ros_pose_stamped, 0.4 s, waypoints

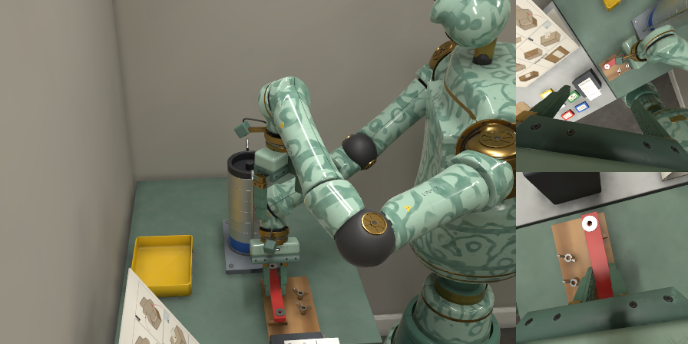R 451 129 52, -7 33 -94, 98 22 1, 25. L 435 233 376, 0 0 -100, -55 -83 0, 110. Base. Camera 362 1235 1043, 10 -85 -52, -99 -12 1
right_pose: {position: {x: 0.4507, y: 0.1289, z: 0.0522}, orientation: {x: -0.617, y: -0.768, z: -0.111, w: 0.133}}
right_gripper: {position: 0.0254}
left_pose: {position: {x: 0.4351, y: 0.2331, z: 0.3765}, orientation: {x: -0.957, y: 0.288, z: 0.000, w: 0.001}}
left_gripper: {position: 0.1100}
base: {forward: 0.0000, left: 0.0000, turn_left: 0.000}

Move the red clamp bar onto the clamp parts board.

right_pose: {position: {x: 0.4503, y: 0.1285, z: 0.0491}, orientation: {x: -0.617, y: -0.768, z: -0.111, w: 0.133}}
right_gripper: {position: 0.0152}
left_pose: {position: {x: 0.4350, y: 0.2327, z: 0.3765}, orientation: {x: -0.957, y: 0.288, z: 0.000, w: 0.001}}
base: {forward: -0.0001, left: -0.0002, turn_left: 0.000}
